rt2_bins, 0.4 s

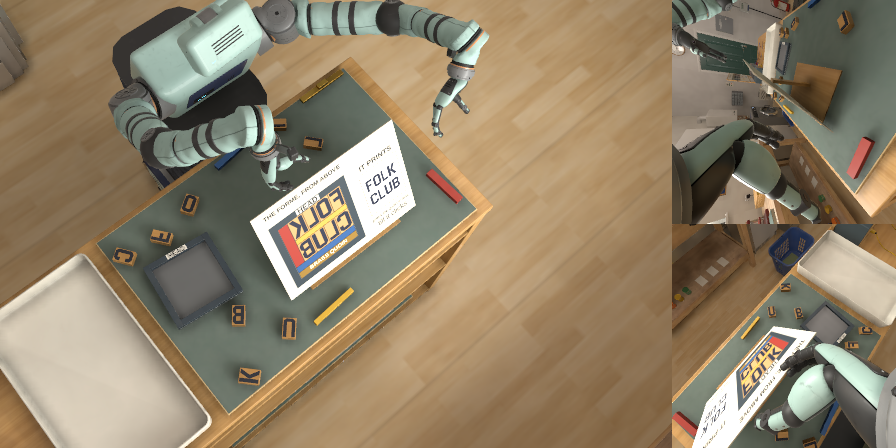R 584 -70 381, 25 70 -67, 9 -70 -71, 62, tips 13 2 105, 18 76 106, 3 77 105. L 665 350 247, 57 0 -82, -1 100 0, 81, tips 13 10 103, 18 -89 104, 3 -85 105. Base. Camera 1071 -464 1814, -23 25 -94, 63 77 6

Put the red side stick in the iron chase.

0 128 128 128 128 128 128 58 128 128 128 128 128 128 128 128 128 128 128 128 128 128 128 64 128 128 128 126 128 128 130 157 96 128 128 128
